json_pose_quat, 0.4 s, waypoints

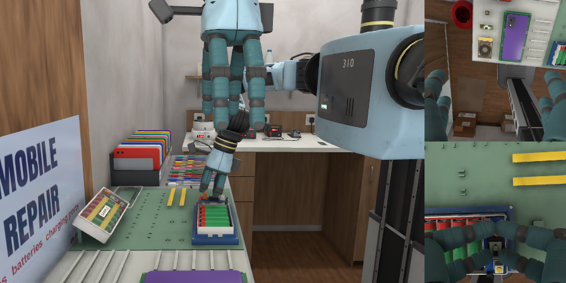R 386 -143 46, 32 0 -95, -12 -99 -4, 0, tips 18 -6 108, 19 7 108, -19 11 109, -19 -11 109. L 402 250 314, 0 0 -100, 0 -100 0, 112, tips 19 66 131, 19 -66 131, -19 -66 131, -19 66 131. Base. Camera 467 617 351, -12 -97 -20, -99 12 1
{"right": {"position": [0.386, -0.143, 0.046], "rotation": [0.011, -0.985, 0.060, -0.159], "gripper": 0.000, "thumb": [0.018, -0.006, 0.108], "index": [0.019, 0.007, 0.108], "middle": [-0.019, 0.011, 0.109], "ring": [-0.019, -0.011, 0.109]}, "left": {"position": [0.402, 0.250, 0.314], "rotation": [0.000, -1.000, 0.000, 0.001], "gripper": 0.112, "thumb": [0.019, 0.066, 0.131], "index": [0.019, -0.066, 0.131], "middle": [-0.019, -0.066, 0.131], "ring": [-0.019, 0.066, 0.131]}, "base": [0.000, 0.000, 0.000]}

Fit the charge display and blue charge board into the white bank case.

{"right": {"position": [0.387, -0.142, 0.037], "rotation": [-0.022, -0.990, 0.060, -0.126], "index": [0.019, 0.006, 0.108], "middle": [-0.019, 0.008, 0.107], "ring": [-0.019, -0.008, 0.107]}}
